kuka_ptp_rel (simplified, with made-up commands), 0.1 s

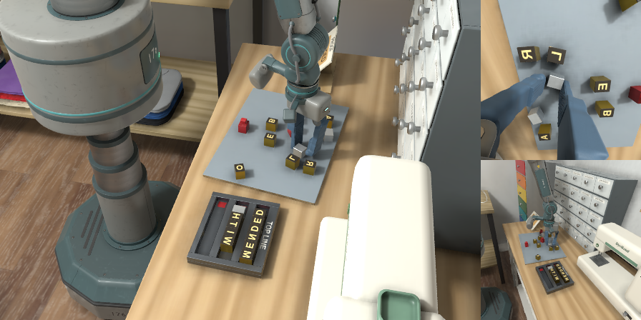R joints 21 57 103 -1 19 -74, 524 -190 787, 1 -1 -100, -81 59 -1, 28. Torso joints 266. Camera 489 -1059 1581, -8 71 -70, 100 9 -2

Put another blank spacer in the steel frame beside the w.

GRIP(0.1)
